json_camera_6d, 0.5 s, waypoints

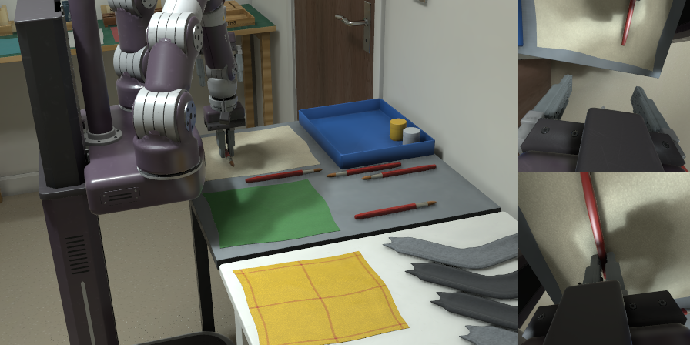R -82 -55 1842, 3 87 48, 96 -15 22, 11. L -101 -252 1967, 11 97 19, -96 15 -22, 94. Base. Camera 766, -5 -90 -43
{"right": {"position": [-0.082, -0.055, 1.842], "rotation": [-0.262, -0.461, 0.848, 0.964, -0.154, 0.215], "gripper": 0.011}, "left": {"position": [-0.101, -0.252, 1.967], "rotation": [0.242, 0.162, -0.957, -0.964, 0.155, -0.218], "gripper": 0.094}, "base": [0.000, 0.000, 0.000]}

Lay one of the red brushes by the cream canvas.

{"right": {"position": [-0.080, -0.051, 1.846], "rotation": [-0.262, -0.455, 0.851, 0.965, -0.150, 0.217], "gripper": 0.009}, "left": {"position": [-0.101, -0.252, 1.968], "rotation": [0.242, 0.162, -0.957, -0.964, 0.155, -0.218], "gripper": 0.094}, "base": [0.000, 0.000, 0.000]}
